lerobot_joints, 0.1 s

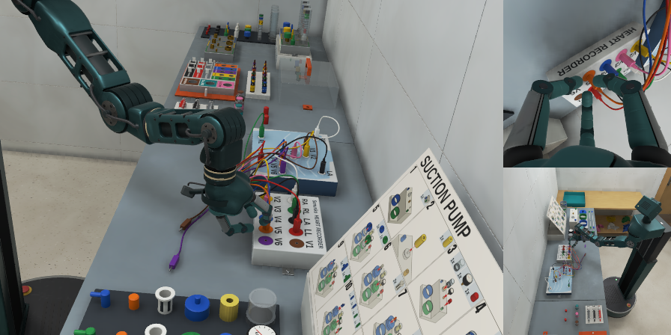R joints 52 51 57 -1 -106 -79, 503 -399 79, 58 25 -77, 68 37 63, 20, tips 0 -17 151, 16 10 152, -16 9 152. Torso joints 628. Base. Camera 242 -1289 705, 23 85 -48, 97 -22 9
{"j1.pos": 51.9, "j2.pos": 51.1, "j3.pos": 56.7, "j4.pos": -1.4, "j5.pos": -105.5, "j6.pos": -78.9, "grip.pos": 13, "thumb_x.pos": 0.0, "thumb_y.pos": -16.8, "thumb_z.pos": 151.4, "index_x.pos": 16.5, "index_y.pos": 9.5, "index_z.pos": 151.8, "middle_x.pos": -15.9, "middle_y.pos": 9.2, "middle_z.pos": 151.9, "t1.pos": 628.0, "forward.pos": 0.0, "left.pos": 0.0, "turn_left.pos": 0.0}

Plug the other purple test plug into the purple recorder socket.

{"j1.pos": 50.5, "j2.pos": 50.4, "j3.pos": 61.1, "j4.pos": -9.5, "j5.pos": -108.1, "j6.pos": -84.1, "grip.pos": 14, "thumb_x.pos": 0.0, "thumb_y.pos": -18.6, "thumb_z.pos": 152.6, "index_x.pos": 16.6, "index_y.pos": 9.5, "index_z.pos": 151.7, "middle_x.pos": -16.3, "middle_y.pos": 9.9, "middle_z.pos": 152.1, "t1.pos": 628.0, "forward.pos": 0.0, "left.pos": 0.0, "turn_left.pos": 0.0}
